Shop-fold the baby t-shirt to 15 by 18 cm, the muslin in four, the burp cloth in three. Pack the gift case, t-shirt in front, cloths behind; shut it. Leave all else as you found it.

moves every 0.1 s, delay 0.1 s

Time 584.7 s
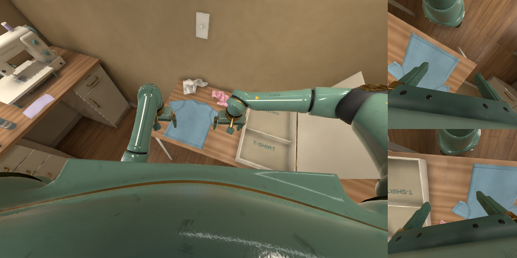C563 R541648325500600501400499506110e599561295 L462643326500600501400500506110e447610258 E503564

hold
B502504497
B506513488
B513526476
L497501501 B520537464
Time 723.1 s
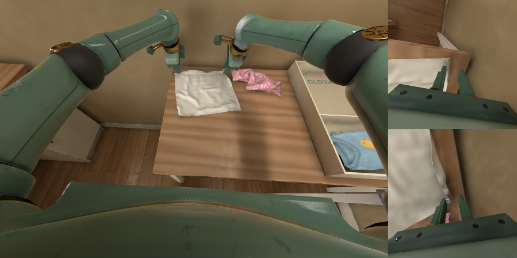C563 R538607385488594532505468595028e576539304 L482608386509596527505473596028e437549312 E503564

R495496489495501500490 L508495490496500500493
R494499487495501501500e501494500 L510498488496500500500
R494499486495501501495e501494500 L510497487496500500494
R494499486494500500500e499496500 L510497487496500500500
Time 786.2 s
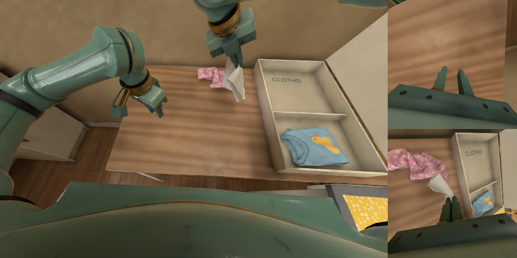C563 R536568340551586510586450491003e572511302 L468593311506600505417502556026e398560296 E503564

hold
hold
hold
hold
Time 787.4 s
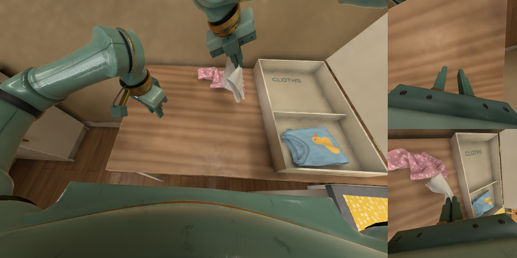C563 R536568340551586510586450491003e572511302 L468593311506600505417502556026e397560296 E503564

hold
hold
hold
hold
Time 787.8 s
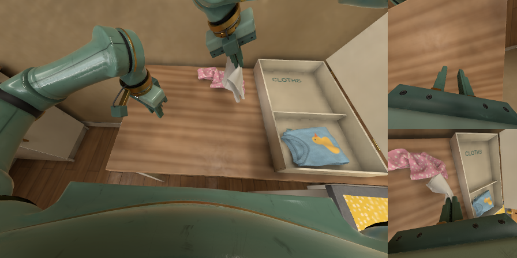C563 R536568340551586510586450491003e572511302 L468593311506600505417502556026e397560296 E503564

hold
hold
hold
hold
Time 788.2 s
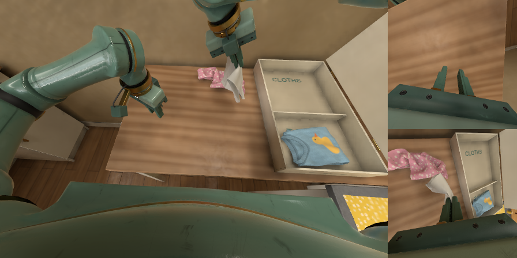C563 R536568340551586510586450491003e572511302 L468593311506600505417502556026e397560296 E503564

hold
R506501504500500503500
R513503509501499506500
R517505511501499507500
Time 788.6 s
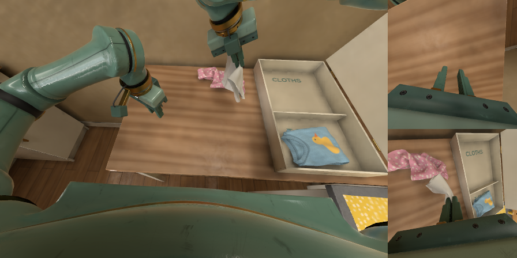C563 R538569342547588511588454491003e576513301 L468593311506600505417502556026e398560296 E503564

R517505510501499507500
R515505511501500507500
R515504511501500507500
R516504511501499507500
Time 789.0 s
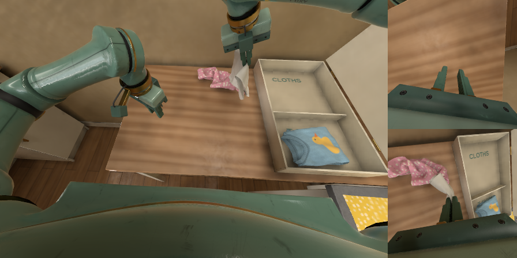C563 R545571346538592512593463491003e585519300 L468593311506600505417502556026e397560296 E503564

R516504510501499507500
R516505511501499507500
R515505510501499507500
R516505507501499507500
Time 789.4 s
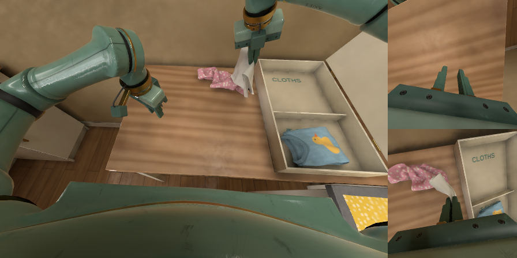C563 R551573351528595513596473493003e592525298 L468593311506600505417502556026e397560296 E503564

R516505503501500506500
R517505501501500506500
R517506501501500506500
R517506502500499507500
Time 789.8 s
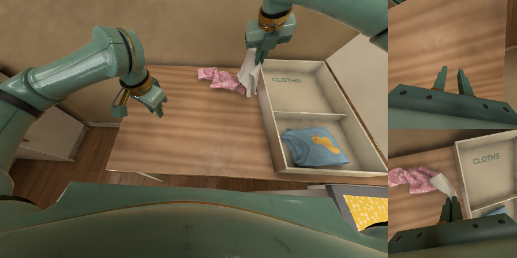C563 R558575352519597515598482492003e600530295 L468593311506600505417502556026e397560296 E503564

R516506501500499507500
R516505501501500506500
R517505501501500506500
R517505502500499506500
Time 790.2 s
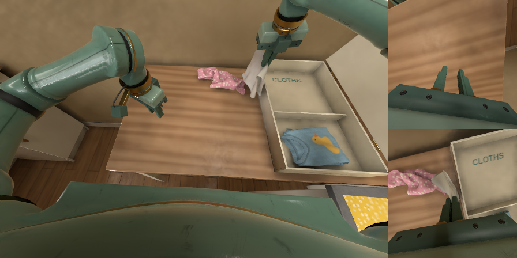C563 R564577353511598515599490493003e605534291 L468593311506600505417502556026e397560296 E503564

R517506501500499506500
R518506500501500506500
R520505500501500506500
R521506499500500506500
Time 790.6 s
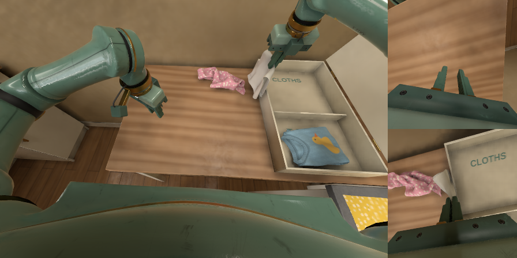C563 R572580354503599516600498494003e611537287 L468593311506600505417502556026e397560296 E503564

R521505499500499506500
R521506499501500507500
R521505499501500506500
R521505499500500506500
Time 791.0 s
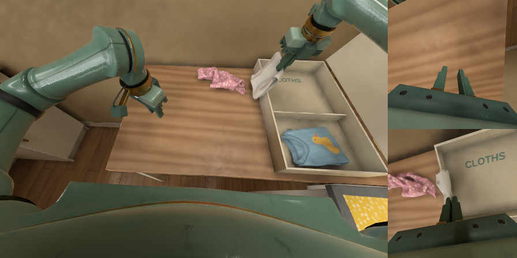C563 R582583353493598517599508495003e617541280 L468593311506600505417502556026e397560296 E503564

R520506499500499506500
R518508499501499505500
R515510499501500504500
R514510499500500504500
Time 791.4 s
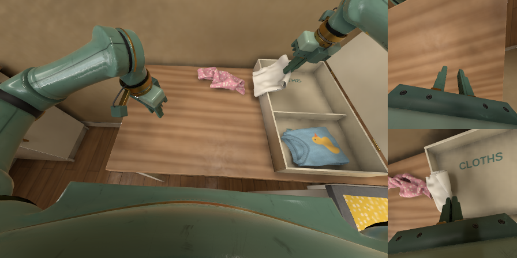C563 R589586353485597517599516496003e620544276 L468593311506600505417502556026e397560296 E503564

R513510499500500504500
R514510499500500503500
R514511498501500503500
R513510498501500504500
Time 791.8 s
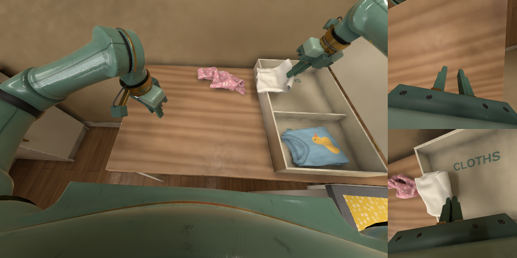C563 R595591353480597517598521496003e622546273 L468593311506600505417502556026e397560296 E503564

R513511499500500504500
R513511499
R512513499500500501500
R512512499
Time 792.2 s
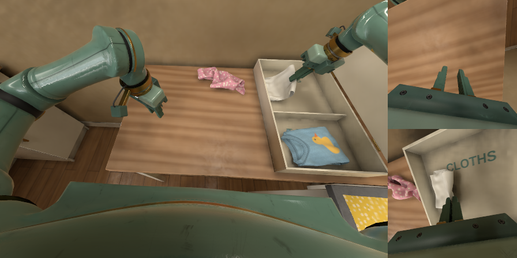C563 R600596353477596517597524496003e623549272 L468593311506600505417502556026e397560296 E503564

R512513498
R512513499
R512513499500500501500
R512513499
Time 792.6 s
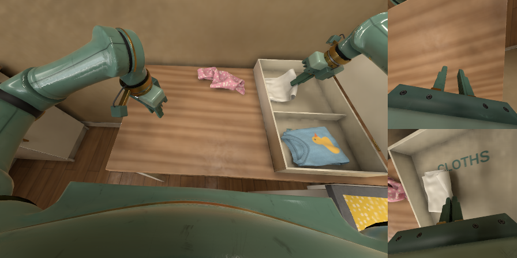C563 R605602352476596517597525496003e623551271 L468593311506600505417502556026e397560296 E503564

R511512499
R507507499
R502502499501500500500
R500499499
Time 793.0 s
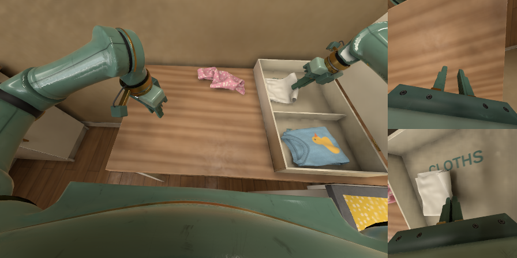C563 R608605352475595517597526496003e623552270 L468593311506600505417502556026e397560296 E503564

hold
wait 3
R505501499
R511502499500500499500
R514503499500500498500
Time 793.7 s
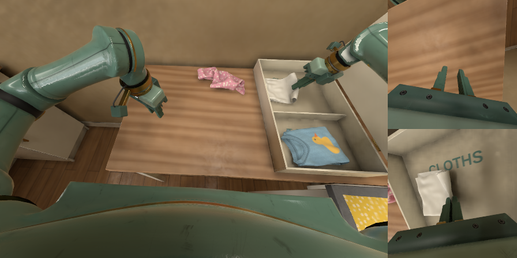C563 R610605352475595517597526496003e623552270 L468593311506600505417502556026e397560296 E503564

R513503499500500498500
R513503499500500498500
R514503499500500498500
R513503498500500498500
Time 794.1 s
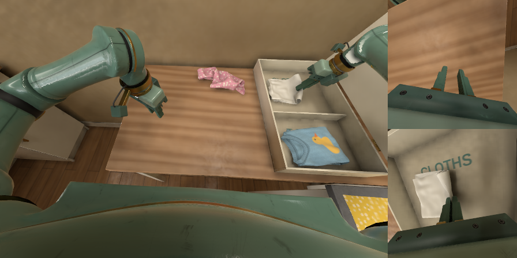C563 R615607352478596517597523496003e623552270 L468593311506600505417502556026e397560296 E503564

R513503498500500497500
R515502499499501496500
R516502499499501494500
R516502499500501493500
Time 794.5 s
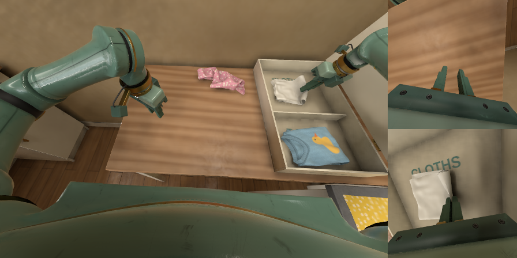C563 R621608352483597516598518495003e623552270 L468593311506600505417502556026e397560296 E503564

R517502498500500492500
R517501498500500492500
R515501499500501493500
R510501500
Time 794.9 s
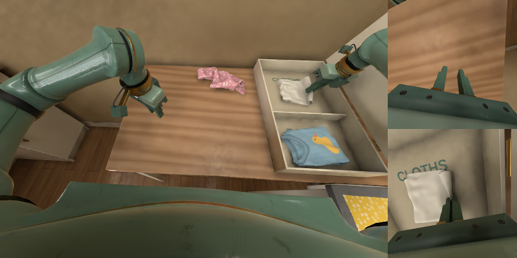C563 R628609351493598516600508495003e623552270 L468593311506600505417502556026e397560296 E503564

R504500500
hold
hold
hold
R502499499500500498514
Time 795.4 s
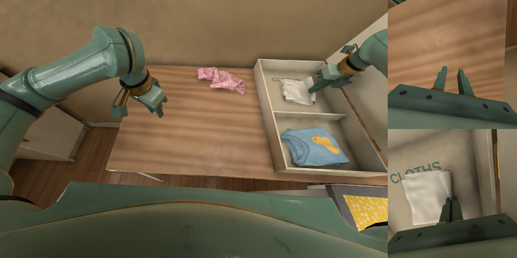C563 R630609351495599516600506494003e623552270 L468593311506600505417502556026e397560296 E503564

R504499499500500496500
R505499499500500496500
R504499500499500496507
R504499500499500496500
